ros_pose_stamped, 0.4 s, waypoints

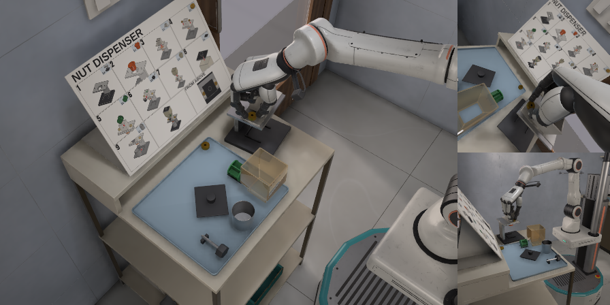R 617 158 160, 0 -3 -100, 90 44 -1, 5, tips 13 47 176, 25 85 178, 9 63 100, -14 58 89, -31 58 80. Camera 114 838 1138, 38 -45 -81, -76 -65 0
pose: {position: {x: 0.6168, y: 0.1582, z: 0.1598}, orientation: {x: 0.528, y: 0.849, z: -0.010, w: 0.009}}
gripper: {position: 0.0051}
thumb: {thumb_x: 0.0132, thumb_y: 0.0473, thumb_z: 0.1759}
index: {index_x: 0.0252, index_y: 0.0845, index_z: 0.1776}
middle: {middle_x: 0.0094, middle_y: 0.0627, middle_z: 0.0998}
ring: {ring_x: -0.0137, ring_y: 0.0576, ring_z: 0.0891}
little: {little_x: -0.0306, little_y: 0.0580, little_z: 0.0797}

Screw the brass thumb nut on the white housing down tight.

pose: {position: {x: 0.6167, y: 0.1575, z: 0.1600}, orientation: {x: 0.530, y: 0.848, z: -0.010, w: 0.009}}
gripper: {position: 0.0054}
thumb: {thumb_x: 0.0214, thumb_y: 0.0450, thumb_z: 0.1753}
index: {index_x: 0.0226, index_y: 0.0874, index_z: 0.1771}
middle: {middle_x: 0.0094, middle_y: 0.0627, middle_z: 0.1000}
ring: {ring_x: -0.0137, ring_y: 0.0576, ring_z: 0.0894}
little: {little_x: -0.0303, little_y: 0.0580, little_z: 0.0797}
